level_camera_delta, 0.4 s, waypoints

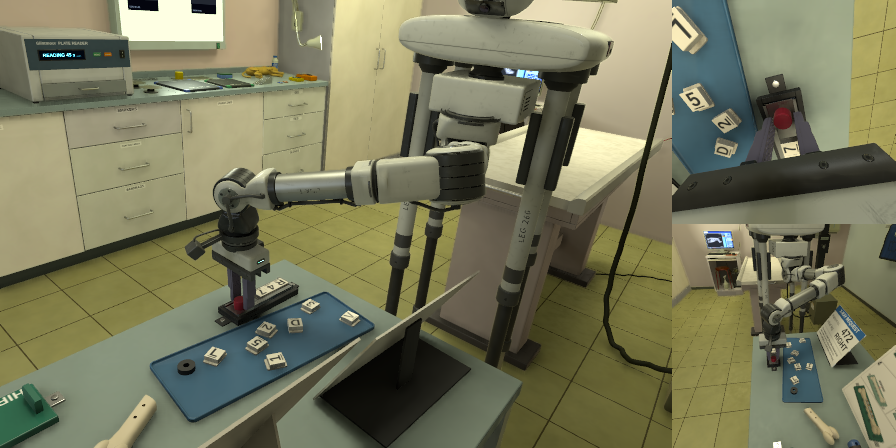R -141 519 777, 3 100 4, -76 -1 65, 28. Camera 552, 3 41 91, 100 -8 0

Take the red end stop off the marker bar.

R500504500500500500472
